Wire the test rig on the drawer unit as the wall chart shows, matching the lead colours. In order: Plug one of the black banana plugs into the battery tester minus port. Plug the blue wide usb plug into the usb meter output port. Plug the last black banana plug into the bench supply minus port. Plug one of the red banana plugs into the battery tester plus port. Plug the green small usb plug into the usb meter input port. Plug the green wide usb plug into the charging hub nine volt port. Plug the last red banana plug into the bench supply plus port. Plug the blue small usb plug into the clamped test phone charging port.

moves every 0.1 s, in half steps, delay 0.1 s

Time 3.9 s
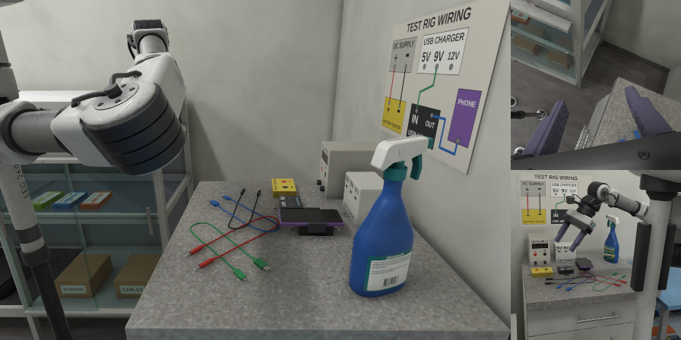C520 R447539454489581558585477548053e470524335

R591566496505532508500
R591566498505530510500
R591566498505530510500
R591566498505530510500
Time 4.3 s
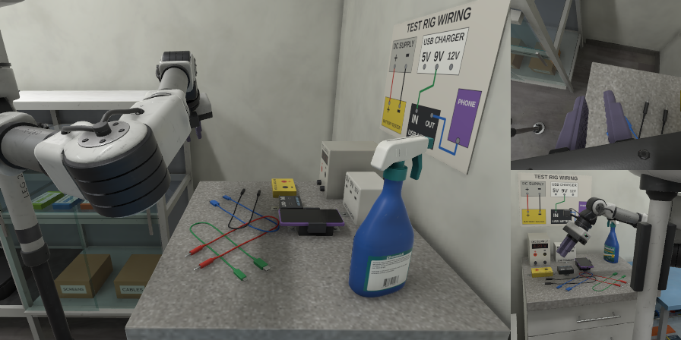C520 R466552453496578562594482528020e467533329

R591566496506530511500
R591566498506530511500
R591566498506530511500
R589566498509528510500e489550500
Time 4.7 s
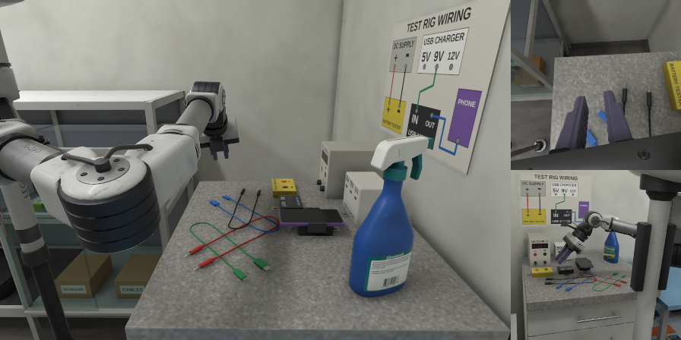C520 R485566453503575566599490507020e465542328

R587564497509528510500e490554505
R578564498509526510500
R565560499507524509500
R539550500504516506500
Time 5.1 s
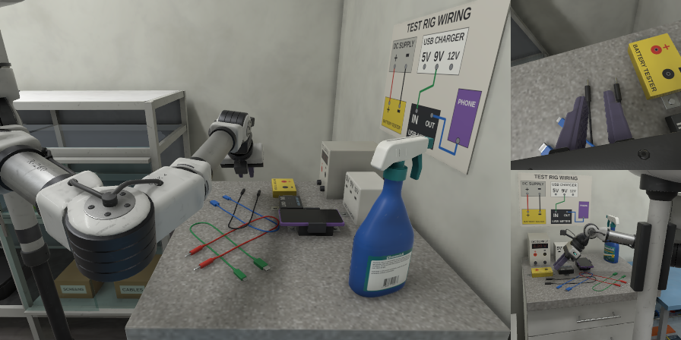C520 R502579452510572569599498488020e463553329

R517536500
R504520500500502500500
hold
hold
